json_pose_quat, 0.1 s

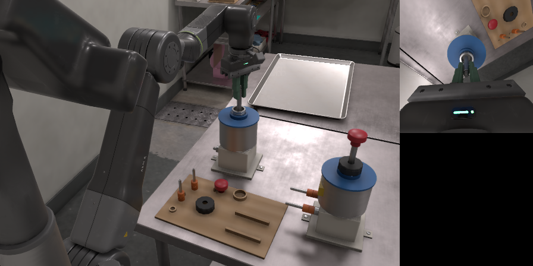R 501 -490 267, 0 0 -100, -26 97 0, 13. Base. Camera -424 -85 791, 80 -24 -55, -31 -95 -4
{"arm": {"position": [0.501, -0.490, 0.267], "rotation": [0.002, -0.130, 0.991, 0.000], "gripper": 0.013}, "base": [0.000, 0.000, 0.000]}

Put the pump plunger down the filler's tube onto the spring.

{"arm": {"position": [0.500, -0.490, 0.257], "gripper": 0.009}}
